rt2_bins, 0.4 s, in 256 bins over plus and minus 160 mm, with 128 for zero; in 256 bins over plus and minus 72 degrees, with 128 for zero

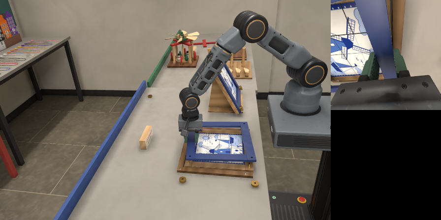R 503 168 65, 0 0 -100, 100 10 0, 32. Base. Camera 344 1138 775, 22 -84 -50, -97 -21 -9

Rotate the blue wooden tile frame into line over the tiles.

0 126 121 127 128 128 120 255 128 128 128
